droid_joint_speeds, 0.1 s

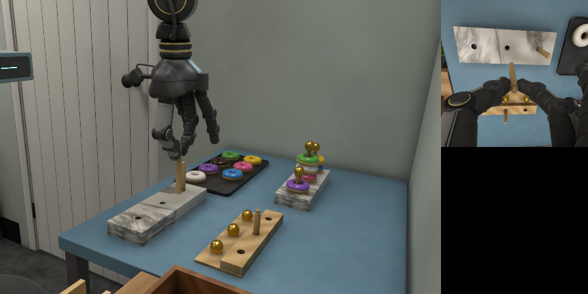R joints 22 43 27 102 -22 39 -64, 735 3 159, 2 8 -100, 17 98 8, 5, tips 0 -16 175, 30 97 175, 0 12 177, -30 95 176. Torso joints 595. Camera 1001 -639 367, -26 92 -28, 96 28 5

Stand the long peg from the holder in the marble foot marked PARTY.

[0.03, -0.05, -0.03, 0.22, -0.02, -0.17, 0.02, 1.00, 0.000, 0.000, 0.000, 0.000, 0.000, 0.000, 0.000, 0.000, 0.000, 0.000, 0.000, 0.000, 0.000]
